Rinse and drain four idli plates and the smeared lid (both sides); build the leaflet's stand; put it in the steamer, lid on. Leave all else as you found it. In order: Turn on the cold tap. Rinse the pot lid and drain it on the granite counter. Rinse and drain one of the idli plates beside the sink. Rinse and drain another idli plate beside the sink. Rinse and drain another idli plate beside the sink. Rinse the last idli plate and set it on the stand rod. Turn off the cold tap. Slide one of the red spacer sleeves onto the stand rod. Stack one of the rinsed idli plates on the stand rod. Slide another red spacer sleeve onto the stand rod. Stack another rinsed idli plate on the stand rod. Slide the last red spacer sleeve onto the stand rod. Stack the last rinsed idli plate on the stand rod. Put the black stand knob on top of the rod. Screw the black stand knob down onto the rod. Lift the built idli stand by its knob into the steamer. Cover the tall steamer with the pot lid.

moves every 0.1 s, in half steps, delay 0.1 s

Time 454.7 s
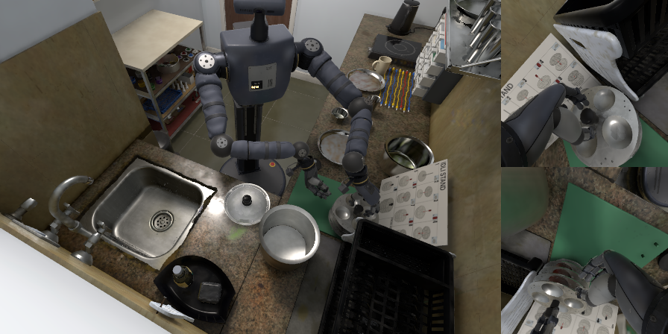C554 R583725380576520438484598513018t515530624i521564626m504563625r487564622l472566609e475684410 L609715360500600499412500547043t515482624i524424625m506424626r490460566l479461559e613671449

L500498502502480500500l500500501
L502500502
hold
Lt500495500i500505500m500505500
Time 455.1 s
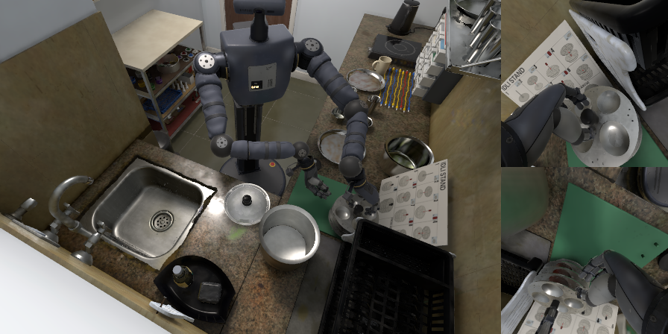C554 R583725381576520438484598513018t515530624i521564626m504563625r487564622l472566609e475684410 L609715360500600500408500539043t515482624i524424625m506424626r490460566l479461560e610671448

L494500502
L492500507i500505500m500506500
Lt500497500i500505500m501506500
Lt499497500i500502500m501506500
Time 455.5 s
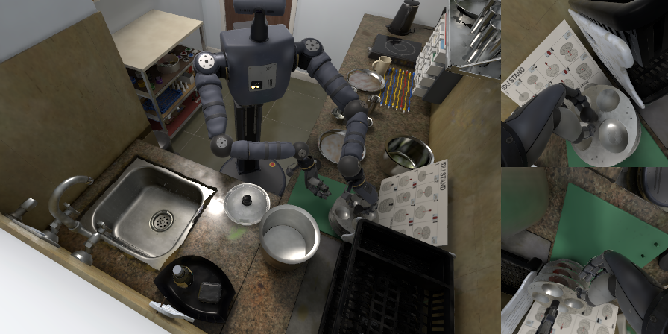C554 R583725380576520438484598513018t515530624i521564626m504563625r487564622l472566609e475684410 L608715361500600500408500539033t516478624i524429626m506430626r490460566l479461560e611671448

Lt499497501i499500500m500503500
Lt500496500m500500499
L498502500t500496500
L498502500500510500500t500494500
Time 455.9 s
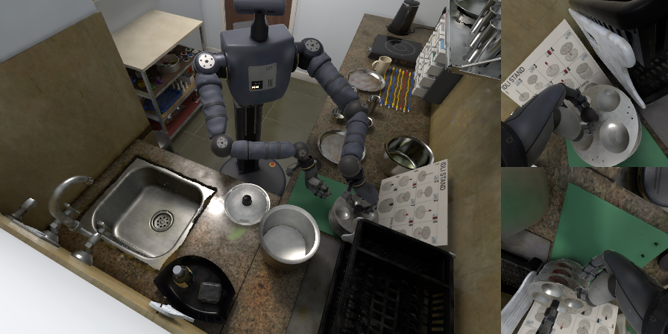C554 R583725380576520438484598513018t515530624i521564626m504563625r487564622l472566609e475684410 L608715361500600500408500539029t515474625i523429626m506431625r490460566l479461560e611671448

L500502502500544500500t501490498i500506499m500506499
L502502502500578500500t503474491i499515496m499515495r500500497l500499498e562496550
L502502502500596500500t505461481i498524492m499522490l501500497
L500502502500598500500t505458478i497524491m499523489r500500497l501500497
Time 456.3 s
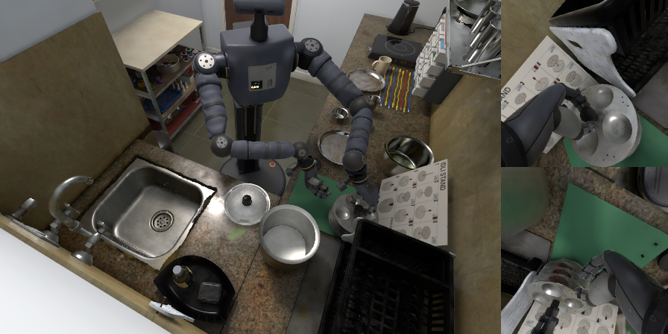C554 R583725381576520438484598513018t515530624i521564626m504563625r487564622l472566609e475684410 L609716361500600500437500578024t516471624i524430625m506433625r490460564l479461558e621671456

L500502500500598502500i497525491m499523489r500500497l501499497
L498500500500596502500t504459479r500500497l501500497
L498500502500592500500r500500497l500500498e519486517
L498500502500586500500m500523490r500500497l500500498
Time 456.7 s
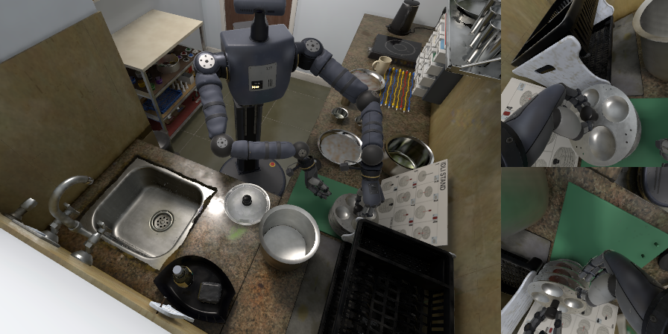C554 R583725380576520438484598513018t515530624i521564626m504563625r487564622l472566609e475684410 L609716361500600500502500600023t516470624i525430625m505433625r491460560l479461554e627669463

L502500500500582502500
L500500500500582502500r500499497l500499498
L500500500500578500500
L500500502500572500500
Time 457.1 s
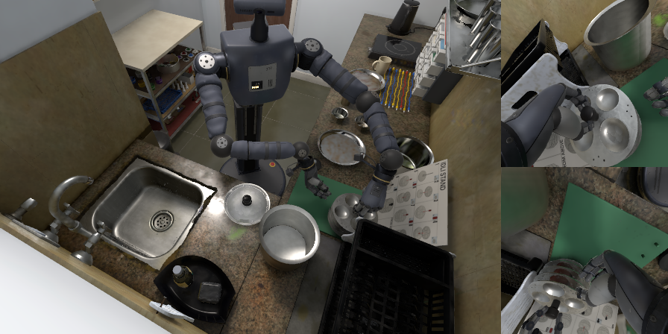C554 R583725380576520438484598513018t515530624i521564626m504563625r487564622l472566609e475684410 L609716360500600500557500582024t516470624i526431625m508433625r491459557l479460552e623669457

L500500502500566500500r499499499l500499499
L500500502500556500500
L500500502500534500500
Lr500498499l500499499
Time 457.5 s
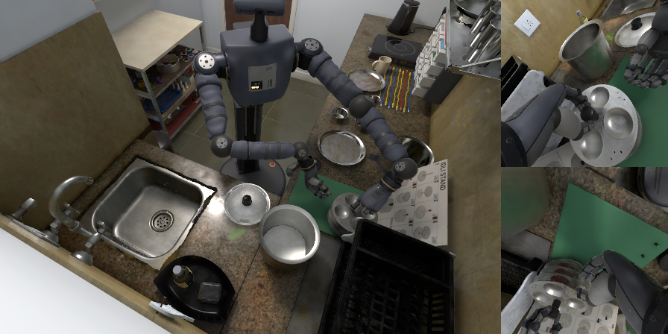C554 R582725380576520438484598513018t515530624i521564626m504563625r487564622l472566609e475684410 L609716360499600500584501555024t516470624i526431625m508433625r490458557l478459551e612664447

hold
hold
hold
L498498502t502473490i497515496m498515494
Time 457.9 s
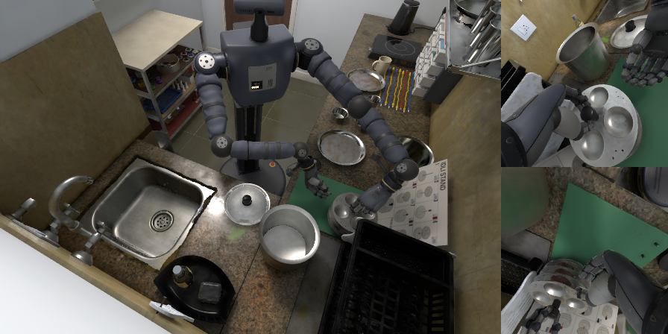C554 R583725380576520438484598513018t515530624i521564626m504563625r487564622l472566609e475684410 L609716360499600500584501554024t516470624i526431625m508433625r490457556l478458551e612664446

L496498500500496498500t500495499i499503500m500503500
L496498500500474498500t500501500i500499500m500499500
L498498500500448500500t501502500i500497500m501497500e558522554
L498498502500436500500t501502500i500496500m500496500
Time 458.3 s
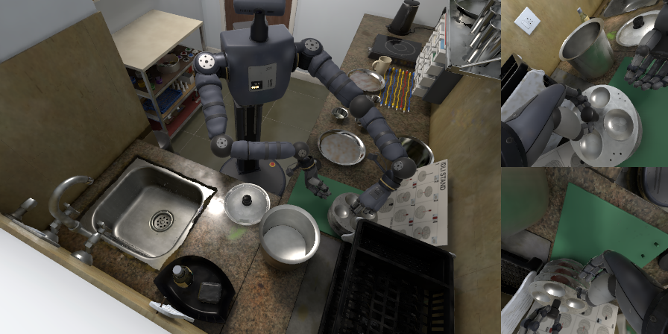C554 R583725380576520438484598513018t515530624i521564626m504563625r487564622l472566609e475684410 L609715360501600500573499569029t514474625i526429625m508431626r490457556l478458551e618667453

L498500502500430502500t501507500i500494500m500494500r500501501l500501501
L498500500500424502500t501511500i499493500m499493500r500501502l501503503
L496500500500420500500t500508500i499497500m499496500r500502506l501502505e522516534
L496500500500414500500t500503500i499500500r500501504l500501503e501538520
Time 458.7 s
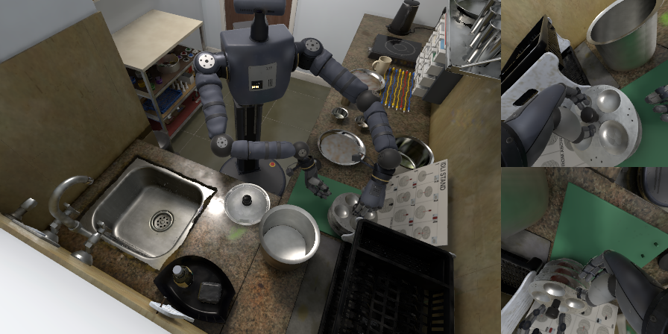C554 R583725381576520438484598513018t515530624i521564626m504563625r487564622l472566609e475684410 L608716361500600501527499596045t516483625i525422625m507424626r490458558l479460553e626669462

L500498500498408500500i499502500r500503504l500499504
L502498498500402500500r500501505l500501504
L500500498500396500500l501501504
L498500498500392500500
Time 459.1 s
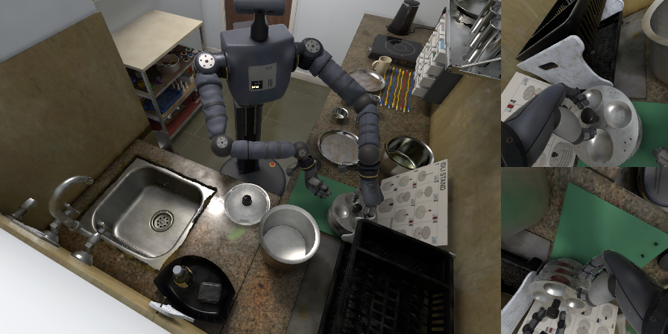C554 R583725381576520438484598513018t515530624i521564626m504563625r487564622l472566609e475684410 L608715361499600500458500591043t516483625i524424625m507424626r490460565l478461558e623674460

L500500498500392500500
L500500500502392498500r500500501
L500500500502394498500
L498498502502428498500
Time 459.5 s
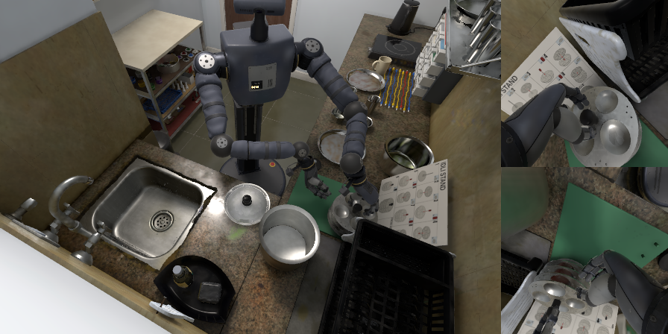C554 R583725380576520438484598513018t515530624i521564626m504563625r487564622l472566609e475684410 L608715360500600499406500535043t516483625i524424625m507424626r490460566l479461559e608675447

L498500502502470500500
L500500504502492500500
hold
L500500500
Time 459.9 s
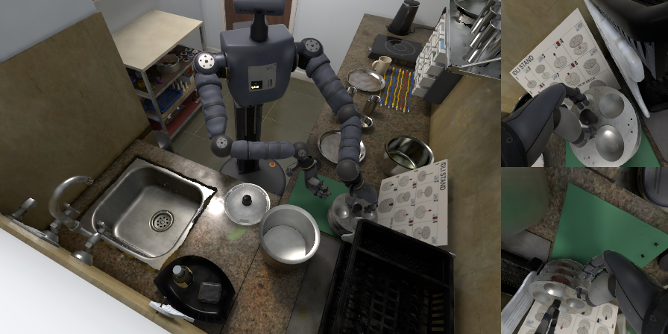C554 R583725381576520438484598513018t515530624i521564626m504563625r487564622l472566609e475684410 L608715361500600500402500521043t516483625i524424625m507424626r490460566l479461559e604674445

hold
Lt499497500i500503500m499503500
L496500502t499494500i500505500m499506500
L492500507i500505500
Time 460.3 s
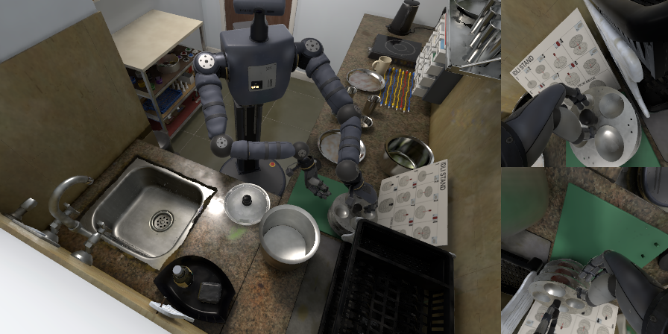C554 R583725380576520438484598513018t515530624i521564626m504563625r487564622l472566609e475684410 L608715361500600500402500521038t515480625i524427625m506427626r490460566l479461559e604674444

Lt500495500i500505500m500506500
L496500502t500495500i500505500m500506500
L498500500t500495500i500501500m500506500
Lt500495500m500501499
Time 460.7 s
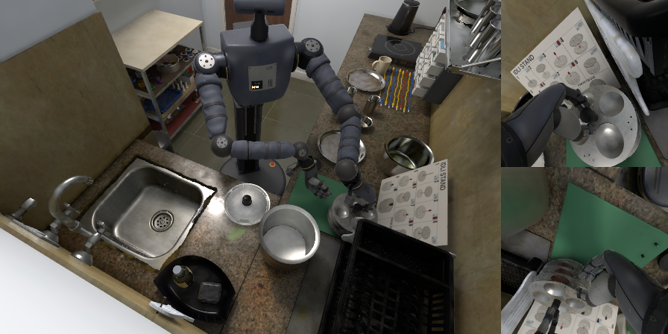C554 R583725380576520438484598513018t515530624i521564626m504563625r487564622l472566609e475684410 L607715361500600500402500521029t515475625i524430626m506432626r490460566l479461559e604674445

Lt501494499i499504499m500504498
L498502500500504500500t502477493i498514497m500513495r500499498l500499498
L498502500500536500500t504463484i497522493m499522491r500500497l500500497e536502524
L500502500500576502500t506457478i497525491m499525488
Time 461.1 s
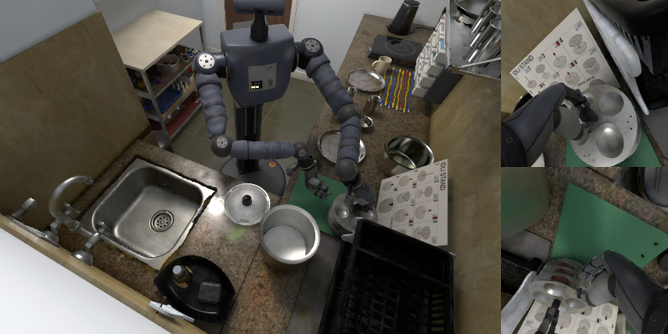C554 R583725380576520438484598513018t515530624i521564626m504563625r487564622l472566609e475684410 L607716361500600500405500531025t515472625i524431626m506433626r490460564l479461558e607675447

L500502502500600502500r500500497l501500498
L500502504500606500500i497525491r500500497l501499498
L500502502500608500500t504458478l501499498e564492560
L500502502500606502500r500500497l500500498
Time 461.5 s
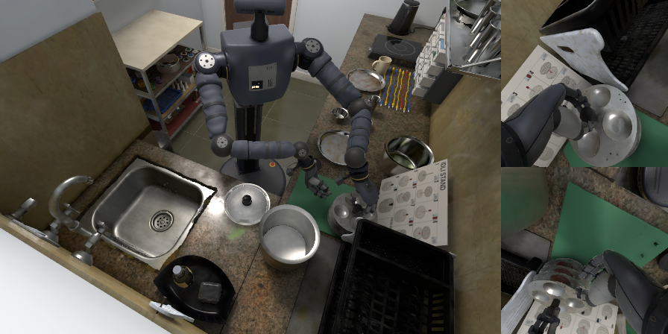C554 R583725381576520438484598513018t515530624i521564626m504563625r487564622l472566609e475684410 L608716361501600500452500588023t516471624i524431625m505433625r490460561l479460555e622675459

L500502502500600502500l500500498e536482532
L500502502500592500500
L500502502500586500500m500524489r500499498l500499498
L500502500500584502500
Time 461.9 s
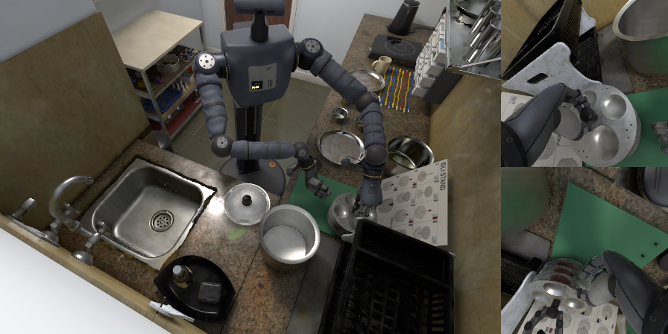C554 R583725380576520438484598513018t515530624i521564626m504563625r487564622l472566609e475684410 L608716361501600500519500598023t516471624i524431625m505433625r491460559l479460553e626672463

L500502500500584502500
L500502500500580500500m501523489r499499498l500499499
L500502500502574500500
L500502500502570498500
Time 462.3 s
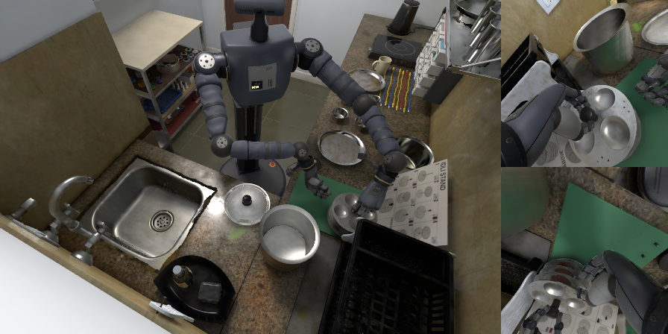C554 R583725380576520438484598513018t515530624i521564626m504563625r487564622l472566609e475684410 L608716361500600500570500572024t516471624i524432625m505433625r490459557l478459551e619670454

L498500502500550500500t503458478r500498499
L498500504500524500500
hold
L500500504500500498500
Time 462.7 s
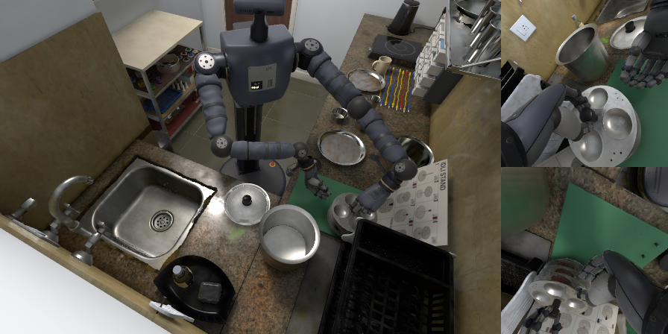C554 R583725380576520438484598513018t515530624i521564626m504563625r487564622l472566609e475684410 L608716361499600500585501553024t514472624i525433625m506433625r490457556l478458551e612666447

hold
hold
L498500502t505461482i496522492m500521490
L496498502500494498500t502481494i498510497m500510496
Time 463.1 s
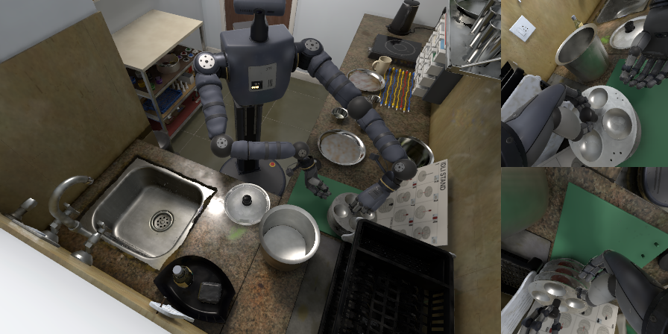C554 R583725380576520438484598513018t515530624i521564626m504563625r487564622l472566609e475684410 L608716361500600500584500554024t513472624i524433625m506433625r490457556l478458551e613666447

L496498502502470498500t501500500i500499500m499500500
L498498502502442500500t500501500i500498500m499498500e554524556
L500498502500428500500t501502500i500496500m500497500
L500500502498422500500t501502500i500496500m500496500
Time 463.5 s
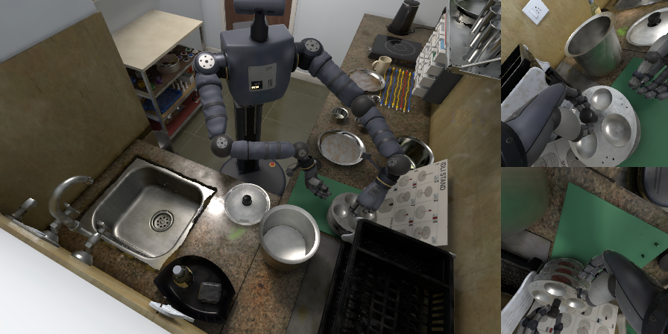C554 R583725380576520438484598513018t515530624i521564626m504563625r487564622l472566609e475684410 L607715361500600501561499579029t513475624i524430625m506430626r490457556l478458551e621670457

L498500500498416500500t502510500i500491500m500492500r500501502l500501502
L498500498498414500500t501508500i500494500r500502506l500501503e520510529
L498498498500414500500i499497500m501496500r500501504l501503504
L498498500500412500500t501501500m501500499r500503504l501501505
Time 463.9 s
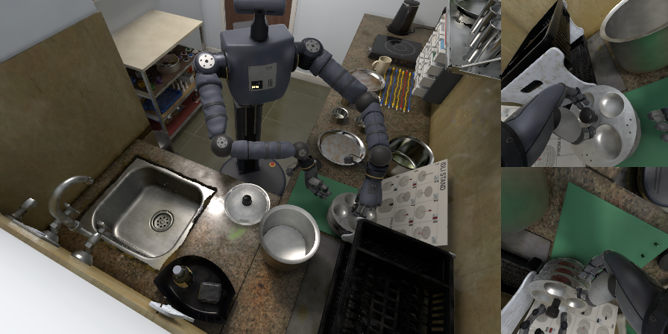C554 R583725381576520438484598513018t515530624i521564626m504563625r487564622l472566609e475684410 L607716361500600501504499600045t514483624i524423625m506423626r490459560l478460554e626672463

L500498500500406500500r500502504l500500503
L500500498500398500500i500501500l500500503
L500500498500392500500
L500500498500392500500r500500502l500500502
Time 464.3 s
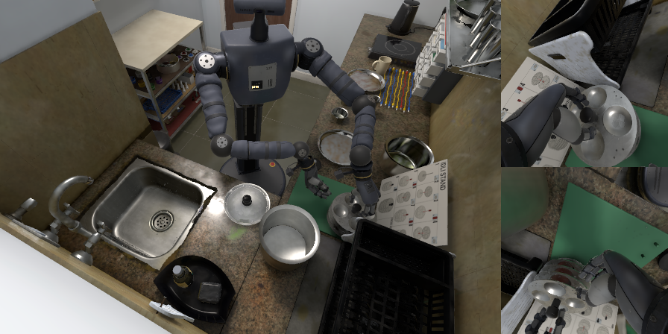C554 R583725381576520438484598513018t515530624i521564626m504563625r487564622l472566609e475684410 L607716361500600500436500577044t515483624i524424625m507424625r490461564l478461558e619674457

L500498498500392500500e423494433
L498498500502402498500r500499501
L498500502502440498500r500499501l501500501
hold
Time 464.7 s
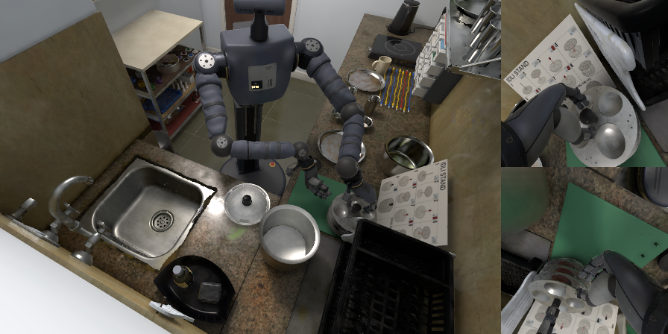C554 R582725380576520438484598513018t515530624i521564626m504563625r487564622l472566609e475684410 L607715361500600499403500524043t515483624i524424625m507424625r490460566l478460559e605673445

hold
hold
hold
L496500502t500495500i500505500m500505500
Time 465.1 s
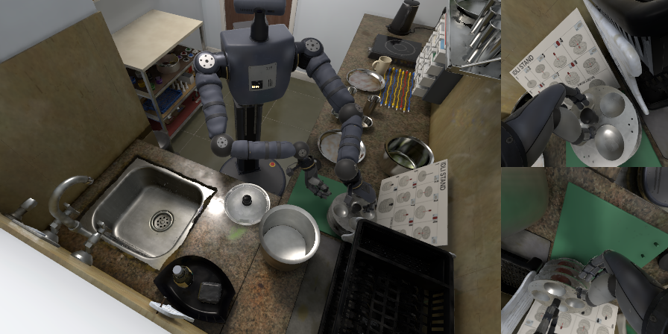C554 R583725381576520438484598513018t515530624i521564626m504563625r487564622l472566609e475684410 L607715361500600500403500522043t515483624i524424625m507424625r490460566l479461560e605673445

L496500504
Lt500495500i500505500
L500500504t500495500i500505500m500504500
Lt500496500i500505500m500504500
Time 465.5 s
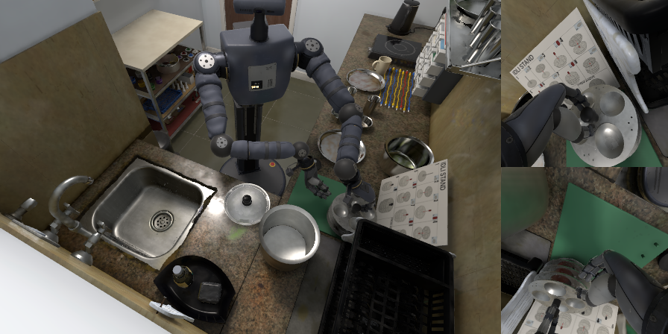C554 R583725381576520438484598513018t515530624i521564626m504563625r487564622l472566609e475684410 L607715362500600500403500523033t515477625i524429626m507429625r490460566l479460560e605673445

Lt500496500i500501500m500504500
L498502500t500495500m500504501
L498502500500506500500t500498499i500500499m499500500
L498502500500542500500t501484495i499511497m499507497r500500499l500500499
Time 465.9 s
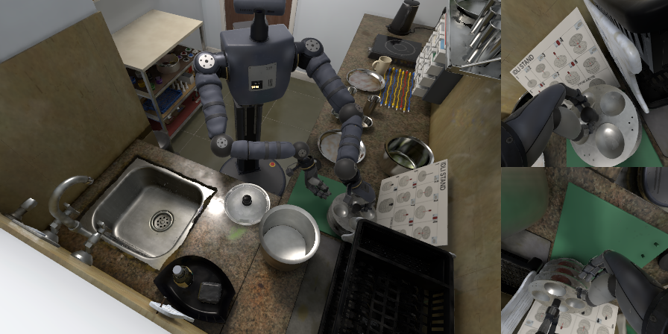C554 R583725380576520438484598513018t515530624i521564626m504563625r487564622l472566609e475684410 L607715362500600500403500524028t515474625i524429626m506432626r490460566l479460560e606673446

L500504500500582500500t503469488i497520494m499515493r500500497l500500497e570506553
L502502502500604502500t504462483i497525492m500520491
L500502504500606502500t504467486i497521494m500517493r500500497
L498502502500606500500t504463483i497523492m500518492r500500497l501500498
